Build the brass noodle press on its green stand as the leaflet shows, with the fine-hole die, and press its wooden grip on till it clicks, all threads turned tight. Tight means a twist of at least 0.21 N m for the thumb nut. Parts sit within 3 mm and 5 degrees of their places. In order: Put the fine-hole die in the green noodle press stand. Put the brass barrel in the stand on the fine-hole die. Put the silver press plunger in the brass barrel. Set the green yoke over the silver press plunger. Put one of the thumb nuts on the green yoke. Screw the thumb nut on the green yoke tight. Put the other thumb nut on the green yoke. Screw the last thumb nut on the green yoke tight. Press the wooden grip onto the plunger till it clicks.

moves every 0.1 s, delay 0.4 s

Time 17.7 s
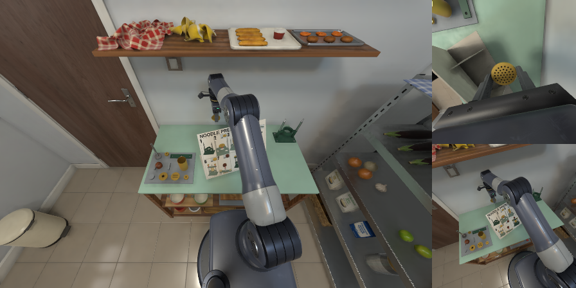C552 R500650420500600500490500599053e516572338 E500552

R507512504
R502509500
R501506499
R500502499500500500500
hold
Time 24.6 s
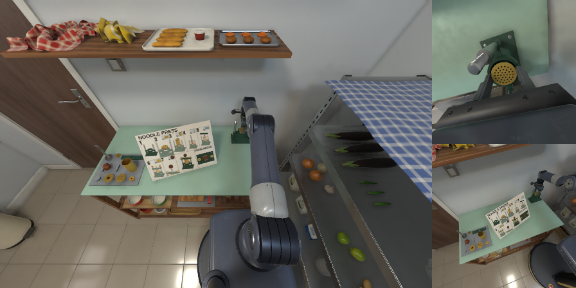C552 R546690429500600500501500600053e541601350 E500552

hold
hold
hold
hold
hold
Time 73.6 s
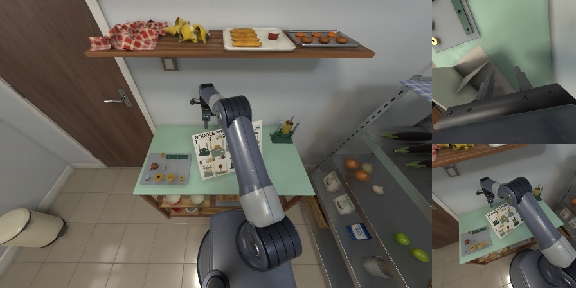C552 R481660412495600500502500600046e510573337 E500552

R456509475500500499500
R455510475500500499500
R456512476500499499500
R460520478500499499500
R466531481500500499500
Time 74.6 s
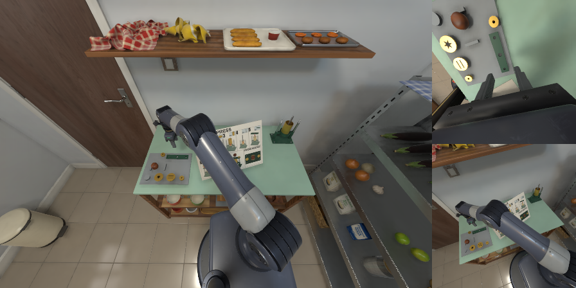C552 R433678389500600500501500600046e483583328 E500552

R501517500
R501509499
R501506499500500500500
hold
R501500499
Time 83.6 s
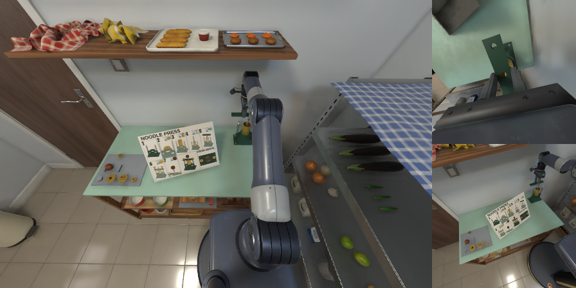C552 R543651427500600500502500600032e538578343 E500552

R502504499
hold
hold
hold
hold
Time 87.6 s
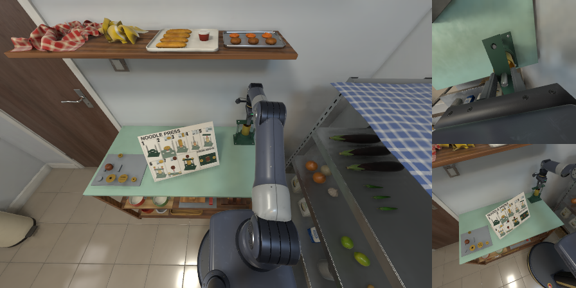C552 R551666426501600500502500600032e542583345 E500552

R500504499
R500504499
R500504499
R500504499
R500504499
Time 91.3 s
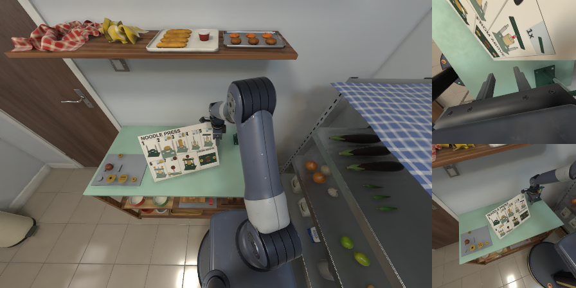C552 R498666382501600501502499600043e517551322 E500552

R475508477
R482505484
R488503489
R493502493
R497501496
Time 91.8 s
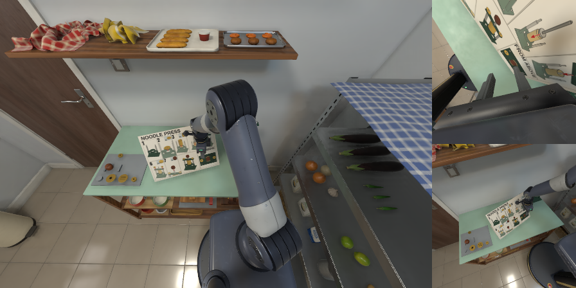C552 R478673366501600501502499600043e505550317 E500552

R499500498
hold
hold
hold
hold
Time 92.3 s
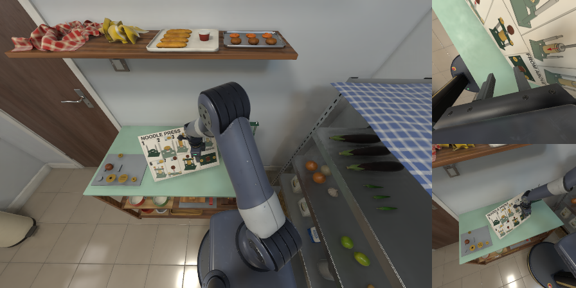C552 R473675362501600501502499600043e501551315 E500552

hold
R502499500
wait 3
R502500499 B500506500
B500520499
R499500499 B499536498
B499545498
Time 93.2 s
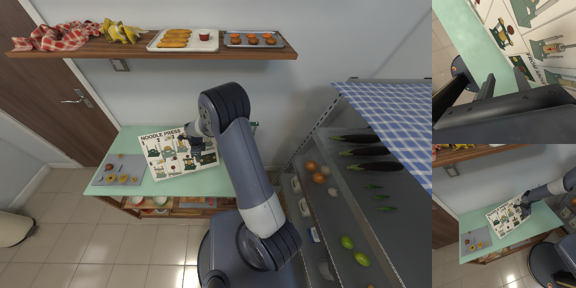C552 R473675362501600501502499600043e501551315 E500552

B499547498
B500540498
B500527498
B500510499
hold
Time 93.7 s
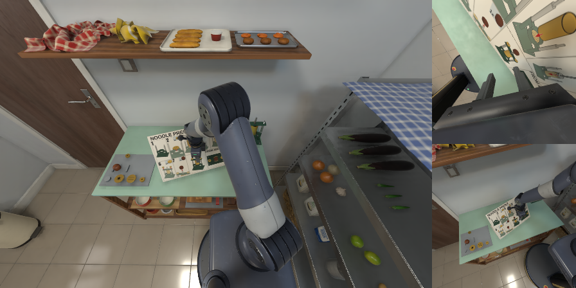C552 R473675362501600501502499600043e504551315 E500552

hold
hold
hold
hold
hold
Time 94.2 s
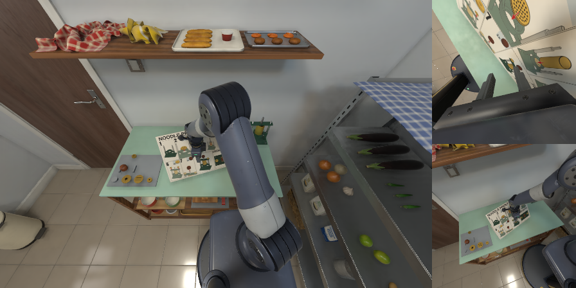C552 R473675362501600501502499600043e501551315 E500552

R494502493500493500500
R485505487500484500500
R477509480500475500500
R471511476500469500500
R466512474500466500500
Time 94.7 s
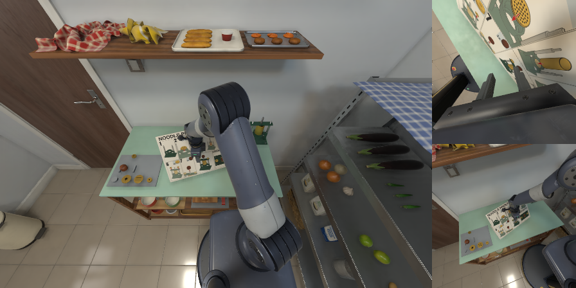C552 R473675362501600501501499600043e501551315 E500552

R464512475500466500500
R461512478500465500500
R460511483500465501500
R461509488500465501500
R463508492500465500500
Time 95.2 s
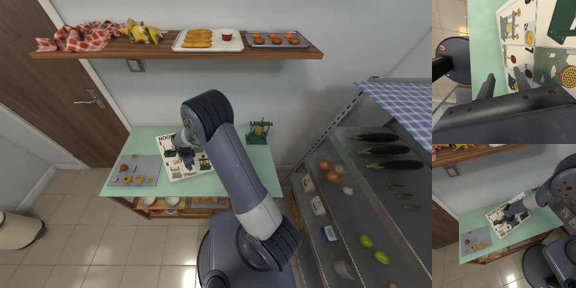C552 R457681351501600501450500587043e492554312 E500552

R462507496500465500500
R458507498499464500500
R456507498499464500500
R456507498500464501500
R456507499500465501500
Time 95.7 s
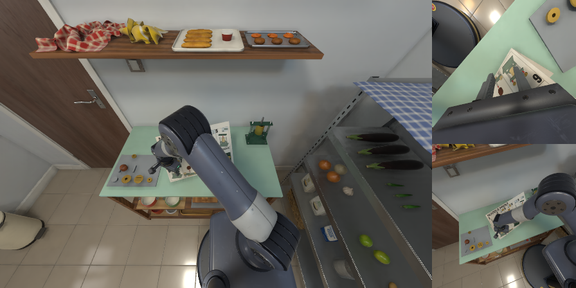C552 R436686344501600501408500538043e479562308 E500552

R457506500500465500500
R460506499500465500500
R464507499500467501500
R472511499499475501500
R481515499500486500500
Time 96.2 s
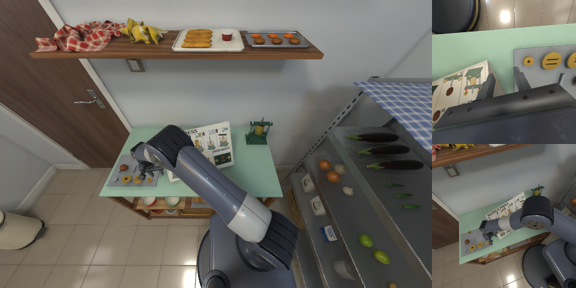C552 R412691344501600500404501472043e467576307 E500552

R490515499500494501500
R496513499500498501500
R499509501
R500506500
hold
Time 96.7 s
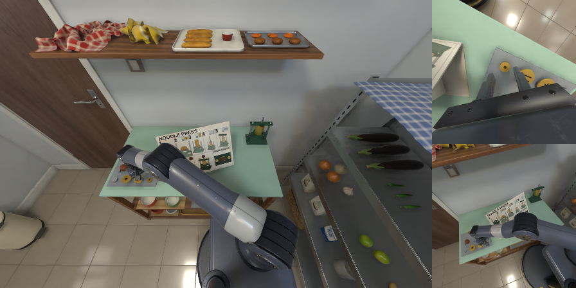C552 R397697343501600500426500433043e459593306 E500552

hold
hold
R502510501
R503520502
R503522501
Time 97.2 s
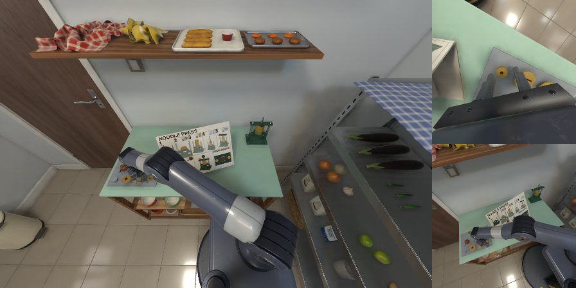C552 R396701344500600500426500433043e458598306 E500552

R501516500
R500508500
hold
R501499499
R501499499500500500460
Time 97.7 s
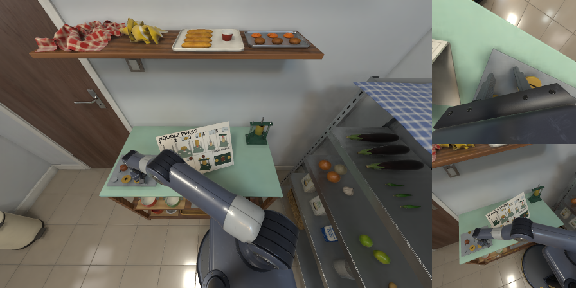C552 R396708344500600500426500433043e458603307 E500552

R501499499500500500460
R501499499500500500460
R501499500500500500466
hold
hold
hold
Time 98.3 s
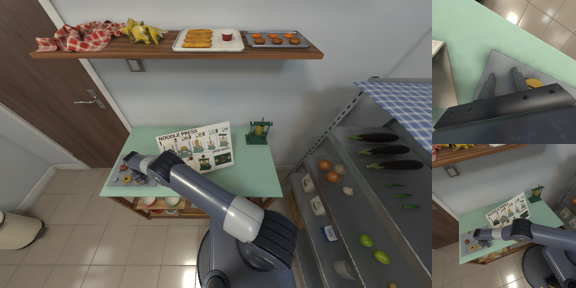C552 R396710344500600500426500433034e458606307 E500552

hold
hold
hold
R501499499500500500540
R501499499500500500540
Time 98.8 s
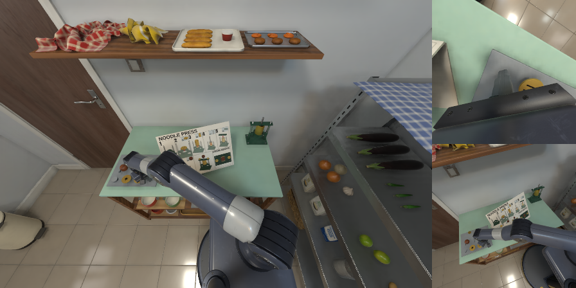C552 R396710344500600500426500433000e458606307 E500552

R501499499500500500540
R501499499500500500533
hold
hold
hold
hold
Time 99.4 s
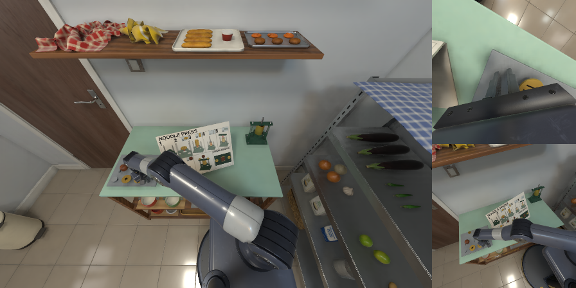C552 R396710344500600499426500433020e458606307 E500552

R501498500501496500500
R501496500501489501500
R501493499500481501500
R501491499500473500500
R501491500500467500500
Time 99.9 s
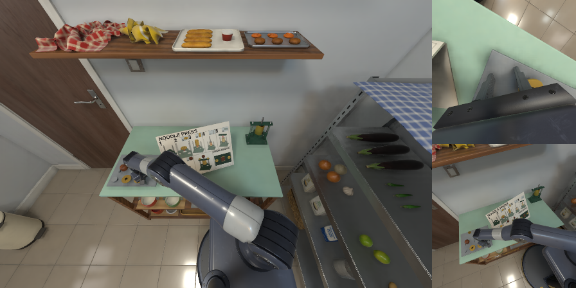C552 R396710344500600499426500433044e458606307 E500552

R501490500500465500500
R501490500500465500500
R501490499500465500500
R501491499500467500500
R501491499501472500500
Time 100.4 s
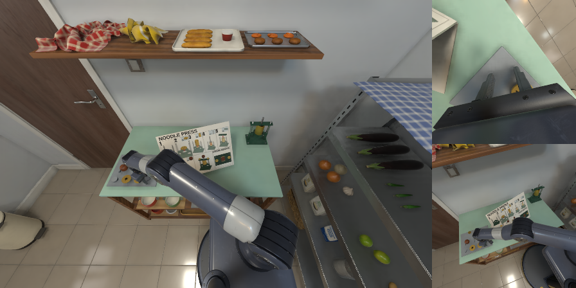C552 R396707344500600500458500409044e458603307 E500552

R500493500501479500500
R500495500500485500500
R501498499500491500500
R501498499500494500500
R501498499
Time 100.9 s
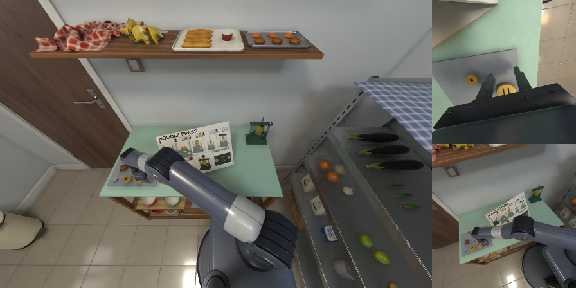C552 R396702344500600500518500402044e458599307 E500552

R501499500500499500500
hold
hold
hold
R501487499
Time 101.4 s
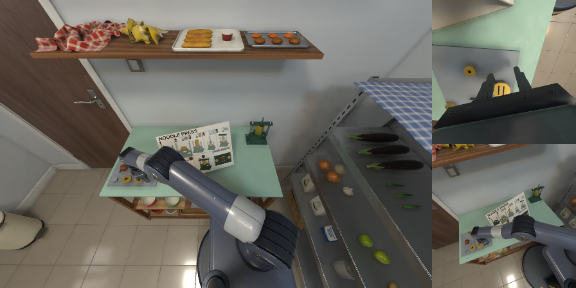C552 R396701344500600500535500406044e458598307 E500552

R501474499
R501459500
R501454502500498500500
R500459507501490500500
R500473511502480501500
R499482512502471501500
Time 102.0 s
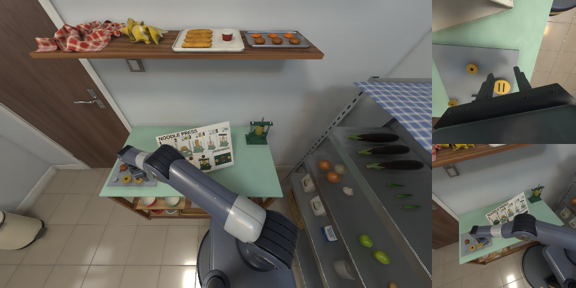C552 R396696344500600500535500406044e459594306 E500552

R499487512503466501500
R499491512504464501500
R499492512504464500500
R499493513504463500500
R498494514504464500500
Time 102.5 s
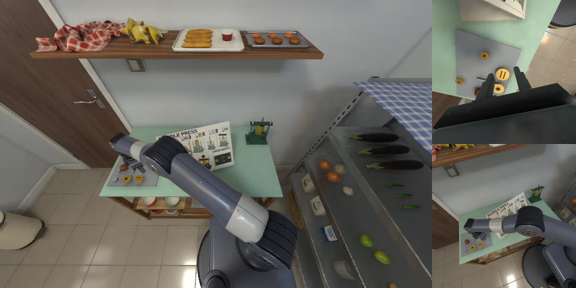C552 R396678349499600502559502419044e462585306 E500552

R499495514505464499500
R499497513505464499500
R499498512505463499500
R499500512506464498500
R499504512506467498500
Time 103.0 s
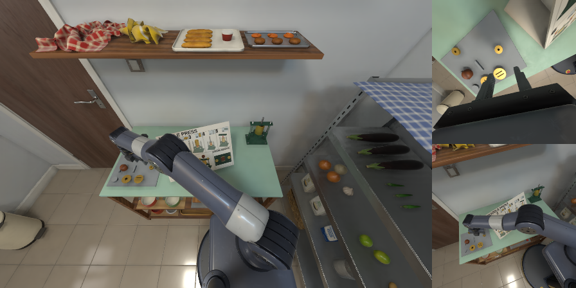C552 R394674356495600507597506476044e463586308 E500552

R499511512505470498500
R499527509503482499500
R500543506501493500500
R500545502
R501538500
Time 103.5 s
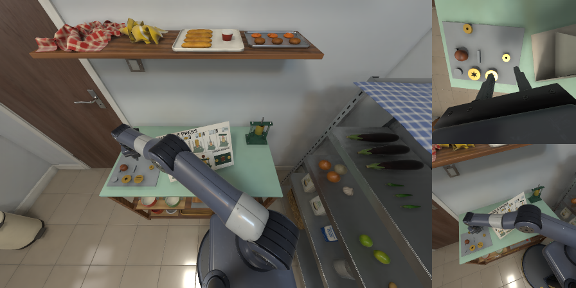C552 R393674363493599512591502542044e464588310 E500552

R501528499
R501518500
R501511500
R501506499
R501502499
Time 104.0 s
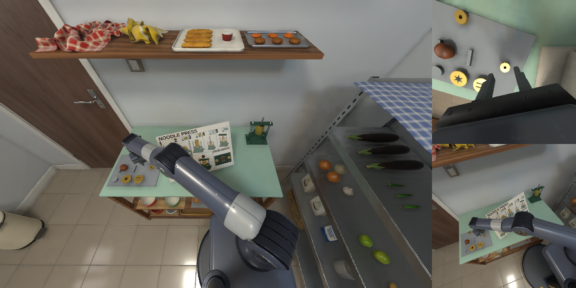C552 R393694366492599513583500556044e462603313 E500552

hold
hold
hold
R501509499
R501519498
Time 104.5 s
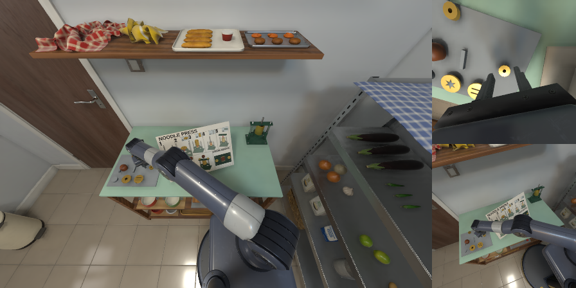C552 R393701366491599513583500556044e461608313 E500552

R501521498
R501516499
R501509499
hold
hold
R502499499500500500460
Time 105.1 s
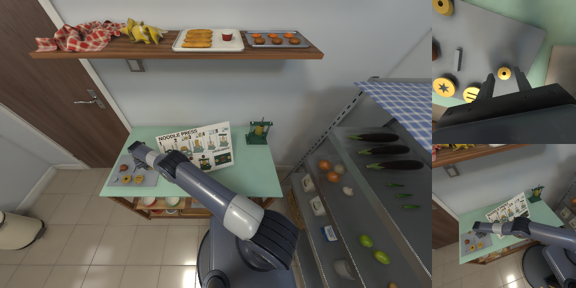C552 R393707366492599513583500556044e461613313 E500552

R501499499500500500460
R501499500500500500460
hold
hold
hold
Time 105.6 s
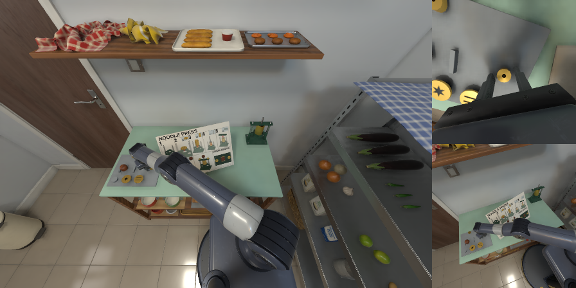C552 R393709366491599513583500556040e461616313 E500552

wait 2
R501487499
R501474499
R501459499
R501451499
R501444499
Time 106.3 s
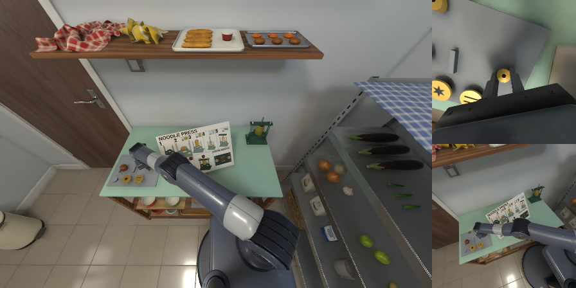C552 R393709366492599513583500556027e461616313 E500552

R501445499
R501443499
R502445499
R506446499
R512447500
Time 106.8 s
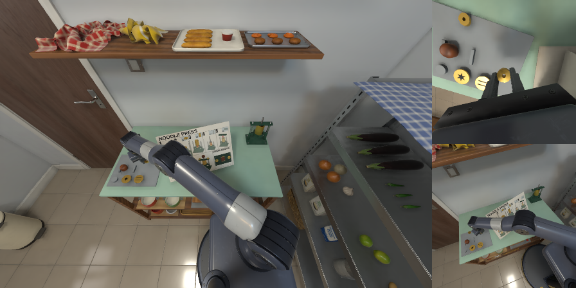C552 R393685366491599513583500556027e462598312 E500552

R526456500500503500500
R539467500500507500500
R549482499500509500500
R553493499500509500500
R556499500500509500500
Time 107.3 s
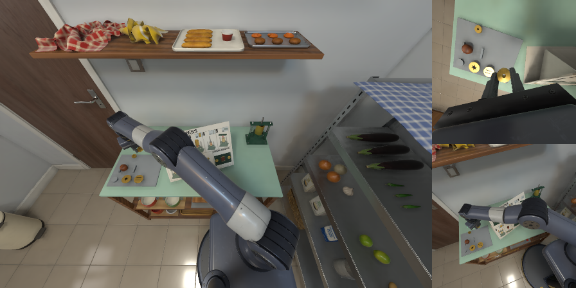C552 R396657366491599513583500555027e467580310 E500552

R557500500500509499500
R556501500500509499500
R555501500500509500500
R555501500500509500500
R556501500500509499500
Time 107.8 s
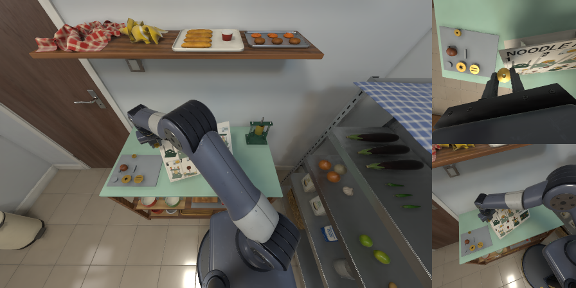C552 R423650366493599515591500541027e483557306 E500552

R556501500500509499500
R557501500499509500500
R556501499500509500500
R556501500500509499500
R555501500500509499500
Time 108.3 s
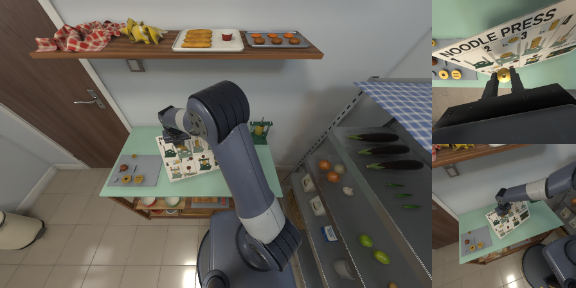C552 R453652366496599515597500525027e498545304 E500552

R556501500500509500500
R556501502500509500500
R556501505500510499500
R554501512500510499500
R550502519500509500500
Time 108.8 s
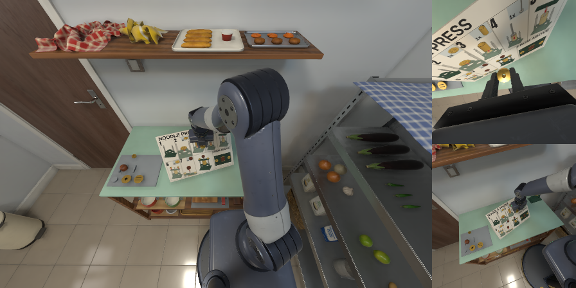C552 R483653366498599515600500508027e512538302 E500552

R547502528500509500500
R543502534500509499500
R539502539500509499500
R536502541501509500500
R536502542501509500500
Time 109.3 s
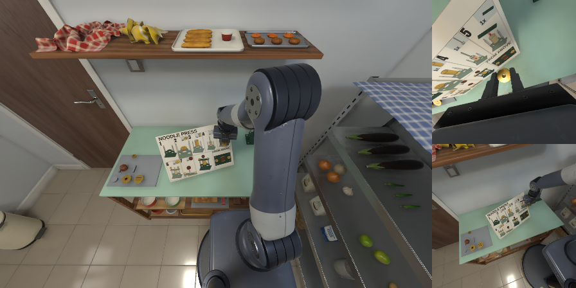C552 R511654372501599515600501491027e524536303 E500552

R536502541500509499500
R536502541500509499500
R535502541501509500500
R535502541501509500500
R535502540501509500500
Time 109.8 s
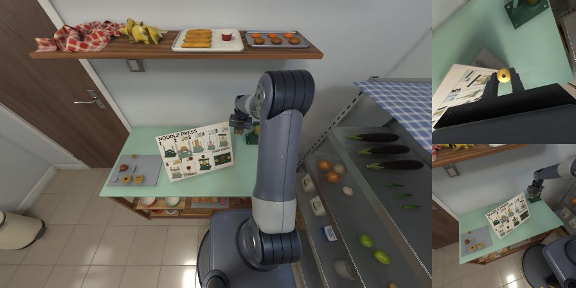C552 R532655394504599514597500474027e531544317 E500552

R531501535501508500500
R526501530501507500500
R518503521500504499500
R510506511500502499500
R504506504
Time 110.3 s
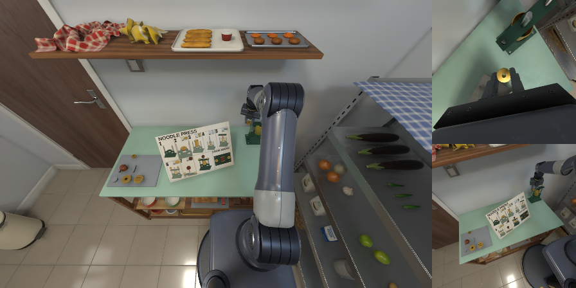C552 R551657416506599514591500458027e540558331 E500552

R502505501
hold
R500501499
hold
hold
